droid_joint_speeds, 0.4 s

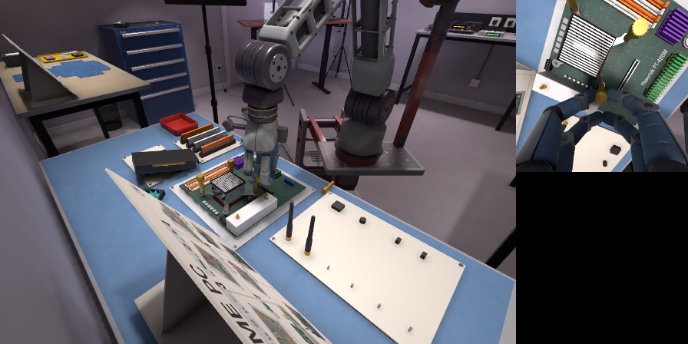R joints 45 19 105 0 56 152, 678 -364 76, 1 0 -100, -95 30 -1, 11, tips 19 -14 147, 18 13 146, -18 6 144, -18 -6 144. Torso joints 260. Base. Camera 1159 -365 439, -81 -1 -59, -1 100 -1

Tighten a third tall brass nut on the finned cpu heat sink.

[0.00, 0.01, -0.02, 0.00, 0.00, 0.56, 1.00, 0.000, -0.017, 0.008, 0.000, 0.024, 0.014, 0.000, 0.025, 0.011, 0.000, -0.024, 0.011, 0.000, 0.000, 0.000, 0.000]
